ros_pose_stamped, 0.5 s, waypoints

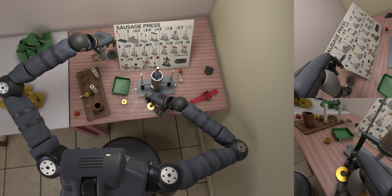R 407 -113 762, -28 27 -92, 70 72 0, 32, tips 15 14 108, 16 79 109, 6 44 75, -10 40 66, -22 39 60. L 600 120 982, 0 -1 -100, -88 48 0, 35, tips 15 -12 124, 15 -81 125, 6 -43 74, -10 -40 66, -22 -39 60. Base. Camera 150 -136 1869, 26 4 -96, 15 -99 0
right_pose: {position: {x: 0.4070, y: -0.1131, z: 0.7616}, orientation: {x: -0.370, y: -0.908, z: -0.073, w: 0.184}}
right_gripper: {position: 0.0319}
right_thumb: {thumb_x: 0.0155, thumb_y: 0.0144, thumb_z: 0.1081}
right_index: {index_x: 0.0157, index_y: 0.0791, index_z: 0.1091}
right_middle: {middle_x: 0.0061, middle_y: 0.0435, middle_z: 0.0746}
right_ring: {ring_x: -0.0098, ring_y: 0.0400, ring_z: 0.0661}
right_little: {little_x: -0.0215, little_y: 0.0391, little_z: 0.0597}
left_pose: {position: {x: 0.5999, y: 0.1203, z: 0.9817}, orientation: {x: 0.509, y: -0.861, z: 0.002, w: 0.003}}
left_gripper: {position: 0.0355}
left_thumb: {thumb_x: 0.0148, thumb_y: -0.0118, thumb_z: 0.1245}
left_index: {index_x: 0.0149, index_y: -0.0813, index_z: 0.1253}
left_middle: {middle_x: 0.0064, middle_y: -0.0432, middle_z: 0.0739}
left_ring: {ring_x: -0.0097, ring_y: -0.0404, ring_z: 0.0658}
left_little: {little_x: -0.0215, little_y: -0.0393, little_z: 0.0596}
base: {forward: 0.0000, left: 0.0000, turn_left: 0.000}

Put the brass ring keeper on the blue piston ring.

right_pose: {position: {x: 0.4072, y: -0.1131, z: 0.7565}, orientation: {x: -0.371, y: -0.908, z: -0.071, w: 0.181}}
right_gripper: {position: 0.0251}
right_thumb: {thumb_x: 0.0158, thumb_y: 0.0194, thumb_z: 0.1067}
right_index: {index_x: 0.0159, index_y: 0.0740, index_z: 0.1078}
right_middle: {middle_x: 0.0071, middle_y: 0.0434, middle_z: 0.0741}
right_ring: {ring_x: -0.0099, ring_y: 0.0401, ring_z: 0.0651}
right_little: {little_x: -0.0213, little_y: 0.0392, little_z: 0.0597}
left_pose: {position: {x: 0.5999, y: 0.1203, z: 0.9818}, orientation: {x: 0.509, y: -0.861, z: 0.001, w: 0.003}}
left_gripper: {position: 0.0351}
left_thumb: {thumb_x: 0.0149, thumb_y: -0.0125, thumb_z: 0.1239}
left_middle: {middle_x: 0.0064, middle_y: -0.0432, middle_z: 0.0740}
left_ring: {ring_x: -0.0097, ring_y: -0.0409, ring_z: 0.0658}
left_little: {little_x: -0.0214, little_y: -0.0393, little_z: 0.0597}
base: {forward: 0.0000, left: 0.0000, turn_left: -0.001}
